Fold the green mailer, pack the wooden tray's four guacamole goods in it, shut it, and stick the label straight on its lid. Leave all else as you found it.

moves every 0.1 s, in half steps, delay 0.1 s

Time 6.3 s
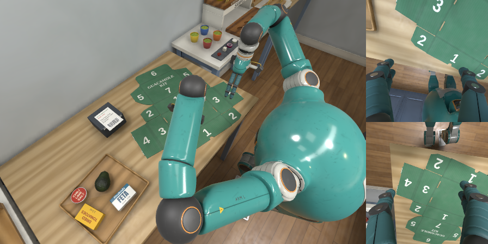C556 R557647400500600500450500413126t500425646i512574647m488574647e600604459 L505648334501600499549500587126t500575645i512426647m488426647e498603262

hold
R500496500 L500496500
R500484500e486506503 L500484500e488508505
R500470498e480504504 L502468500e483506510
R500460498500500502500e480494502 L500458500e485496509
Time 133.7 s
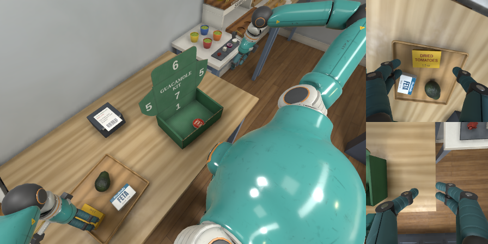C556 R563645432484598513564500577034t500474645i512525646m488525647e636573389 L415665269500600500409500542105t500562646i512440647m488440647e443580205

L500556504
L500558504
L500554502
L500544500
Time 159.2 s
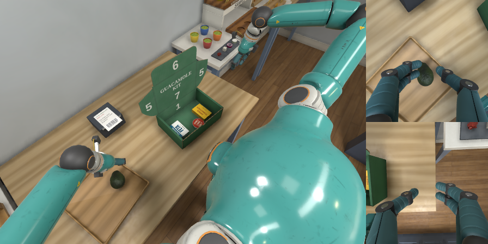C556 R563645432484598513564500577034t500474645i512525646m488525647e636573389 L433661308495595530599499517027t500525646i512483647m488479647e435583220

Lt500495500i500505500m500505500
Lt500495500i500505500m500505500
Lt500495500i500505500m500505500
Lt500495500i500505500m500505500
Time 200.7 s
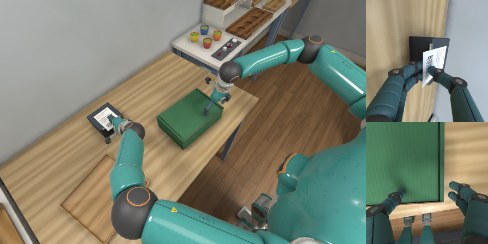C556 R533663381491598516573496569088t500447646i512552646m488552647e609601392 L421669358439559553456419539000t500510646i512493647m488493647e476601264

Rt500500499 Lt500489495i500505497m500509497
Lt500486493i500508495m500512495
Lm500511495
Lt500487494
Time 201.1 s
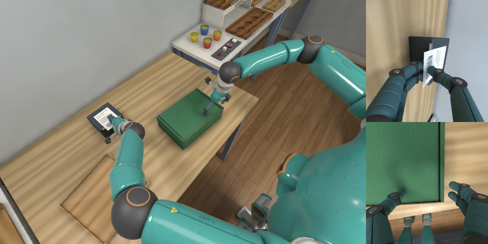C556 R533663381491598516573496569088t500447645i512552646m488552647e609601392 L421669358439559553456419539000t500509645i512494646m488495646e476601264

Rt500500501 Li500507497
hold
hold
R500486502t500509500i500491500m500492500 L498490500
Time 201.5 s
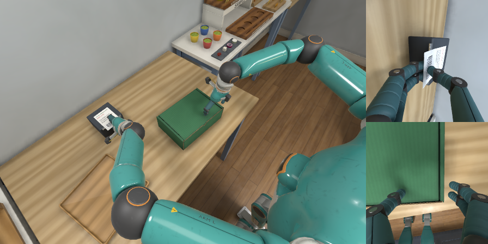C556 R533663381491598516573495569088t500447645i512552646m488552647e609601392 L421669358439559553456419539000t500508645i512494645m488495646e476601264

R499468506t500512500i500488500m500488500 L496476502e502478502
R488458519502500500500i500488500m500488500 L494462505
R481464536504500500500t500506500i500488500m500488500 L493458507
R474472547t500504500i500488500m500488500 L491456509
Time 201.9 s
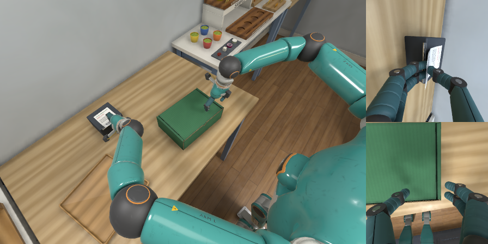C556 R531656384491598517573495569066t500458645i512541646m488541647e608597392 L420663359439559553456419539000t500508645i512495645m488495646e477596264

R473476551502500502500t500504500i500488500m500488500 L487454509
R473476551504500502500t500511500i500488500m500488500 L485450511
R473476551504500502500t500512500i500489500m500489500 L487444513
R474478547504500502500t500512500i500495500m500494500 L495434511e509462505
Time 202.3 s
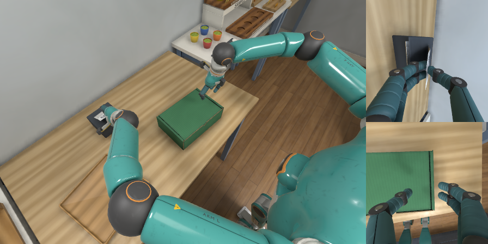C556 R526651395491598519573493568045t500465645i512527647m488527647e605595390 L417653361439559553456419539000t500508645i512495645m488495646e478591265

R478482540504498502500i500499500m500499500 L513430507e508456495
R488490525t500506499i500495499m500494499 L553452505500502500500e505460485
Rt500503500i500498500m500498500 L593482505500504500500
R500500500t500505499i500496499m500495499 L609500508
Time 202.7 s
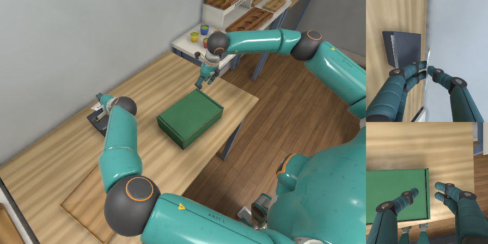C556 R522647402490597521572493569029t500475645i512522646m488521647e602594389 L425641363439559554456419539000t500508645i512495645m488496646e479583263

Rt500513496i500491497m500490497 L611504508500502500500
Rt500501500i500499500m500499500 L611504508500504500500e507484505
Ri500502501m500503501 L613504505500504500500e509482509
R500500500 L613506505500504498500e512484519
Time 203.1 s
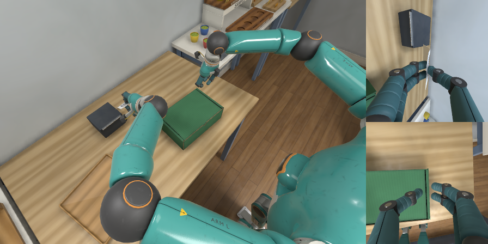C556 R522647402490597521572493569017t500482644i512517645m488516645e602595389 L449641364440558555457419540000t500508645i512495645m488496646e480580263

Rt500497501 L611504506500504498500
L611506506
L611506508498504500500
L611504508e524490546
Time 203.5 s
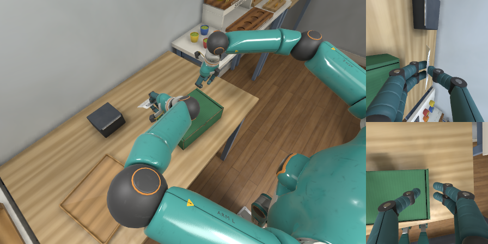C556 R522647402490597521572493569025t500478645i512520646m488520647e602595389 L474642366442559557458419541000t500508645i512495645m488496646e484578270

L611502508500504500500e531488551
L611504506e533494555
L607506506500502500500e537494557
L591506506500504498500
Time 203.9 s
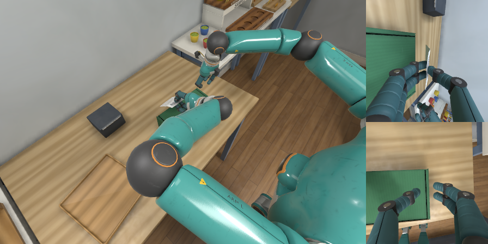C556 R522648402490597521572493569025t500478645i512520646m488520647e602595389 L498643367443558558459419542000t500508645i512495645m488496646e491576282

L569502504
L536502501
hold
hold
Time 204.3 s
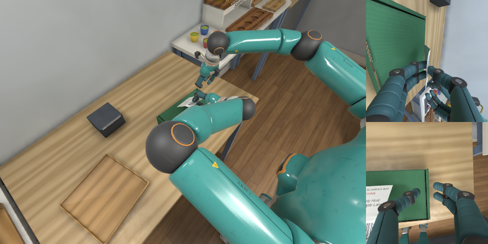C556 R522647402490597521572493569025t500478645i512520646m488520647e602595389 L511643368444559559459419542000t500508645i512495645m488496646e495576287

L500502500
L500504502
L495520511
L490538517
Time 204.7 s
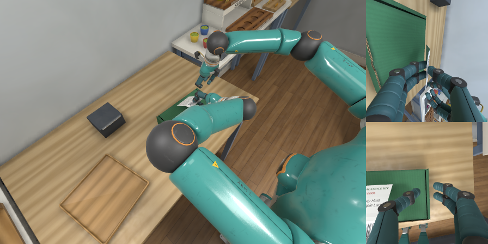C556 R522647402490597521572493569025t500478645i512520646m488520647e602595389 L510644368445559559459419542000t500508645i512495645m488496646e495578288

L493546511
L500542500500498500500e505522516
L507540491t500487494i500506498m500509497
L509536489
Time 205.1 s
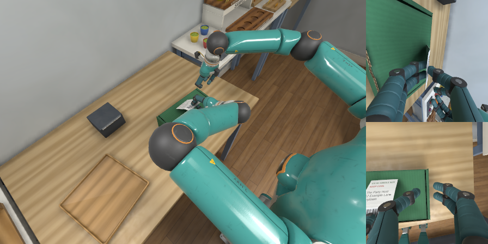C556 R522648402490597521572492569025t500478645i512520646m488520647e602595389 L509652370444559558459419542000t500508645i512495645m488496646e495582290

L509536487
L507530487
L503518492
hold
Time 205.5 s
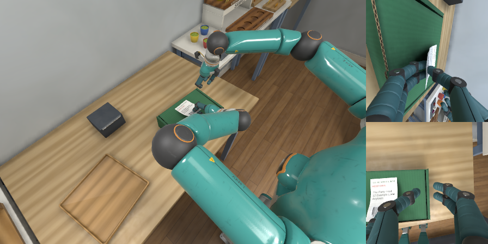C556 R522648402490597521572493569025t500478645i512520646m488520647e602595389 L511660367444559558459419542000t500508645i512494646m488496647e495588292

hold
R476504484m500499500
R451510466t500503499i500498499m500497499
R427514449t500499500i500501500m500499500
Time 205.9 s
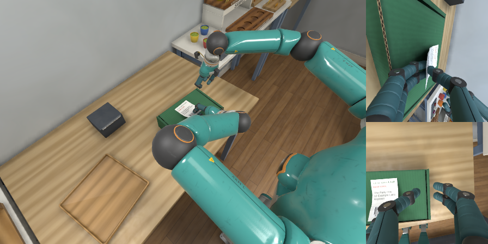C556 R519648400490597521572493569025t500478645i512520646m488520647e597595386 L512661367444559558459419542000t500508645i512494646m488496647e495588292

R412518438t500503499i500498499m500498499
R412524438t500505499i500496499m500496499 L500500500
R427530447t500507498i500495499m500495498
R455542468
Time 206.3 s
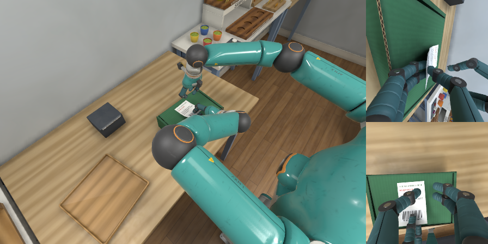C556 R503652389490597521572492569021t500480644i512519645m488518646e583598375 L511661367444559558459419542000t500508645i512494646m488496647e495588292

R483550488t500496501i500503501m500504501
R498544500t500494502
R502532502
R500518500t500498501i500502501
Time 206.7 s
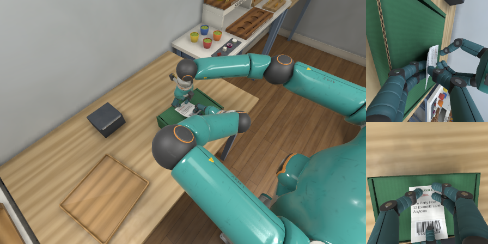C556 R497662385490597521572492569021t500480645i512519646m488519646e577603369 L511661367444559558459419542000t500508645i512494646m488496647e495588292

hold
Rt500497502m500501501
hold
Rt500496502 Lt500490495i500505498m500507497
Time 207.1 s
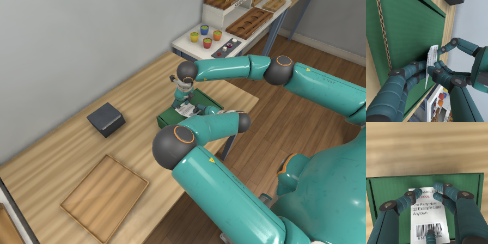C556 R497662385489597521572493569021t500482644i512520647m488520646e577603368 L511661367444559558459419542000t500508645i512494646m488495647e495588292

Rt500495502 Lt500497498i500502499m500502499
Rt500494502 Lt500501500i500499500m500499500
Rm500501501 Lt500502500i500498500m500498500
Rt500493503 Lt500503500i500496500m500497500
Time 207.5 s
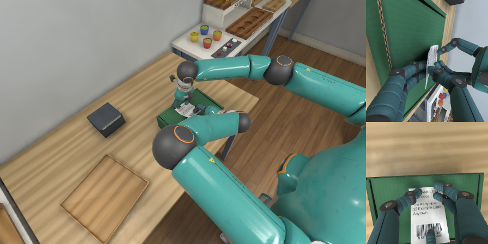C556 R497662385489597521572493569021t500482644i512520647m488520646e577603369 L511661367444559558459419542000t500509645i512494646m488494647e495588292

Lt500504500i500495500m500496500
Rt500493503 Lt500505500i500492500m500491499
Rt500492503 Li500492500m500491499
Rm500502500 Li500493500
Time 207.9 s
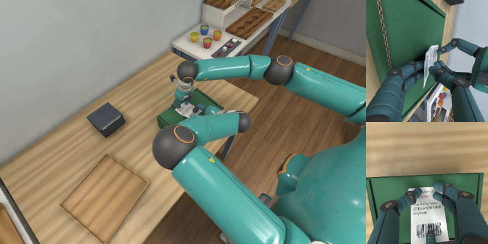C556 R497662385489597521572493569021t500481645i512520647m488519647e577603369 L511661367444559558459419542009t500514645i512488646m488488647e495588292

Rt500491502 Li500495500m500499500
hold
Rt500490502m500499500
Rm500499500 Li500499500m500503500
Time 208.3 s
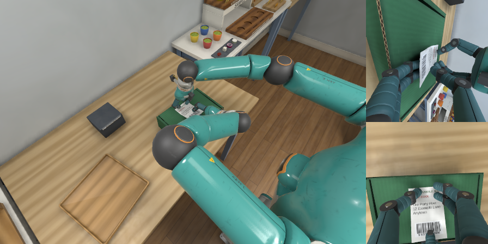C556 R497662385489597521572493569023t500481645i512520647m488521647e577603369 L511661367444559558459419542015t500515645i512483646m488483647e495588292

Rt500490503 Li500501500
Li500503500m500502500
Rt500490503 Lt500501500
L500500498i500503500
